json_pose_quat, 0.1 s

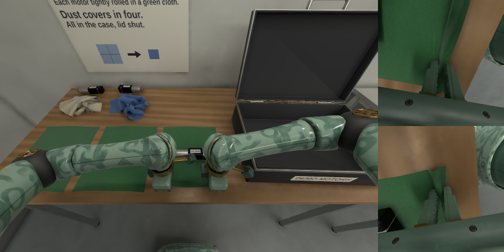R 347 -81 13, 0 0 -100, -100 1 0, 12. L 347 75 13, -1 0 -100, -100 0 1, 12. Base. Head 0 49. Camera 163 0 523, 66 0 -75, 0 -100 0
{"right": {"position": [0.347, -0.081, 0.013], "rotation": [0.001, -0.705, 0.709, 0.002], "gripper": 0.012}, "left": {"position": [0.347, 0.075, 0.013], "rotation": [0.004, 0.707, -0.707, -0.001], "gripper": 0.012}, "base": [0.000, 0.000, 0.000], "head": [-0.001, 0.850]}

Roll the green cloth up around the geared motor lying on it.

{"right": {"position": [0.349, -0.081, 0.011], "rotation": [0.004, -0.705, 0.709, -0.001], "gripper": 0.009}, "left": {"position": [0.351, 0.075, 0.011], "rotation": [0.004, 0.707, -0.708, -0.005], "gripper": 0.010}}
